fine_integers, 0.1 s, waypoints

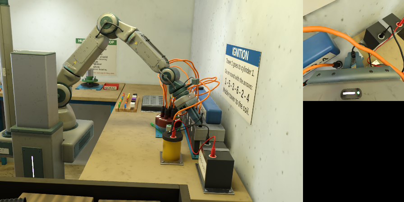R -50 -631 145, -27 -58 -77, -91 42 1, 12. Base. Camera -1145 -524 512, 96 8 -26, 9 -99 4
-4955,-63139,14450,13574,-21133,4846,1151,0,0,0

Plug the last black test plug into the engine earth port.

-4964,-63123,14470,13521,-21270,4723,2151,9,-1,5
